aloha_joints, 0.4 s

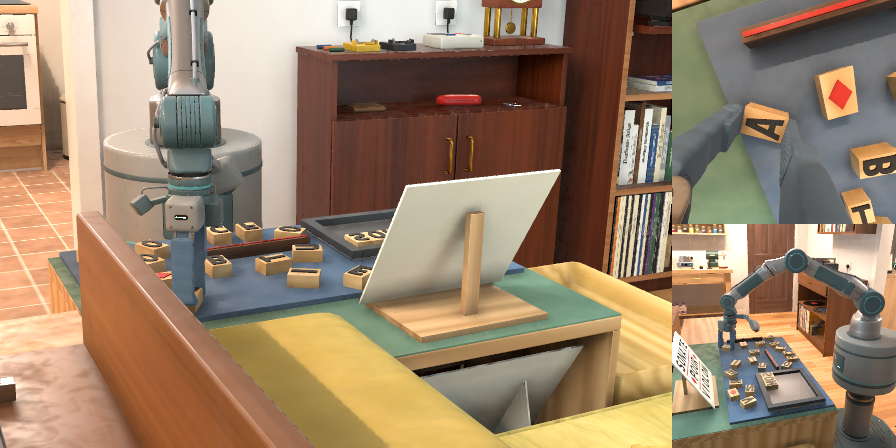R joints 10 57 70 1 52 -76, 709 -115 31, 1 1 -100, -92 40 0, 49. Torso joints 65. Base. Camera 2029 -358 515, -91 32 -28, 33 94 2
[0.171, 0.996, 1.223, 0.009, 0.915, -1.333, 0.55, 0.065, 0.000, 0.000, 0.000]

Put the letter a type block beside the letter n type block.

[0.171, 0.978, 1.226, 0.009, 0.930, -1.333, 0.45, 0.065, 0.000, 0.000, 0.000]
